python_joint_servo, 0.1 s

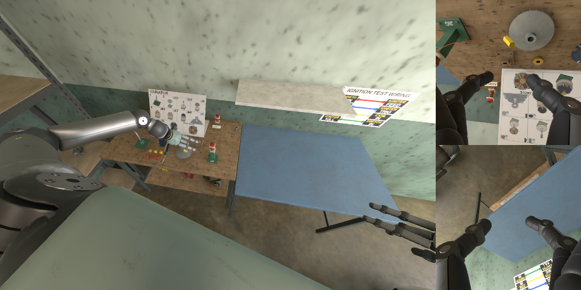R joints 14 126 -31 138 -43 9 62, 349 -420 1185, 20 9 -98, 35 92 15, 46, tips 0 -32 145, 23 103 129, 0 31 147, -23 103 129. L joints 27 75 -49 103 -45 -22 14, 529 430 992, 45 -5 -89, -4 100 -8, 44, tips 0 34 144, 23 -95 135, 0 -28 147, -23 -98 133. Torso joints 931. Base. Head 23 52. Camera 123 29 1650, 56 24 -79, 39 -92 0
right.servo_j([0.236, 2.192, -0.533, 2.412, -0.744, 0.162, 1.090])
right.gripper.move(0.046)
right.move_thumb(0.000, -0.032, 0.145)
right.move_index(0.023, 0.103, 0.129)
right.move_middle(0.000, 0.031, 0.147)
right.move_ring(-0.023, 0.103, 0.129)
left.servo_j([0.477, 1.303, -0.848, 1.805, -0.783, -0.383, 0.239])
left.gripper.move(0.044)
left.move_thumb(0.000, 0.034, 0.144)
left.move_index(0.023, -0.095, 0.135)
left.move_middle(0.000, -0.028, 0.147)
left.move_ring(-0.023, -0.098, 0.133)
torso.move(0.931)
base.move(0.000, 0.000, 0.000)
head.move(0.401, 0.908)

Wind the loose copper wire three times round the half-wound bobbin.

right.servo_j([0.237, 2.193, -0.534, 2.413, -0.743, 0.162, 1.090])
right.move_thumb(0.000, -0.033, 0.145)
left.servo_j([0.425, 1.463, -0.832, 1.933, -0.745, -0.324, 0.306])
left.gripper.move(0.061)
left.move_thumb(0.000, 0.043, 0.145)
left.move_index(0.023, -0.102, 0.129)
left.move_middle(0.000, -0.038, 0.147)
left.move_ring(-0.023, -0.102, 0.130)
head.move(0.399, 0.908)
